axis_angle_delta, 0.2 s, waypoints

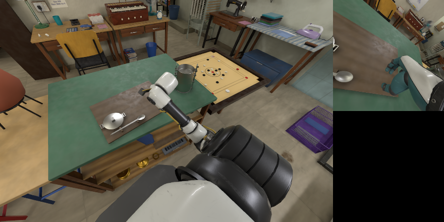R 444 -351 77, 0 0 -100, 94 -34 0, 36, tips 15 21 124, 23 72 125, 6 72 125, -10 40 66, -22 39 60. Base. Camera 68 -57 586, 43 -44 -79, -69 -73 3

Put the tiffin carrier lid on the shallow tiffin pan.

position: -0.2 -0.2 0.0; rotation: 0.86 -0.51 0.01 0.2; gripper: 3.6; thumb: 0.0 0.0 0.0; index: 0.0 0.0 0.0; middle: 0.0 0.0 0.0; ring: 0.0 0.0 0.0; little: 0.0 0.0 0.0
base: 0.2 0.9 1.1
